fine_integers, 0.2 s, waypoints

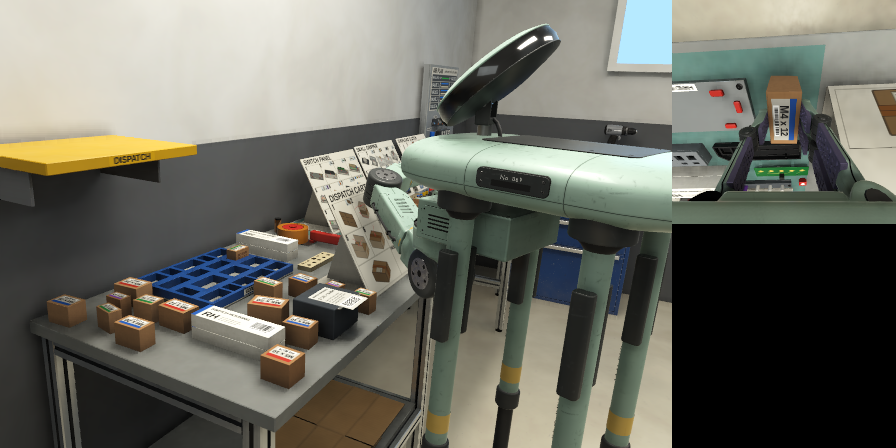R 608 -494 72, 19 5 -98, -25 97 0, 35. Base. Camera -405 926 553, 70 -67 -26, -68 -73 4
60795,-49366,7200,-3742,29163,370,3539,0,0,0

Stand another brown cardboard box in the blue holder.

60891,-48254,11694,-3798,29112,324,2746,-11,-22,-1
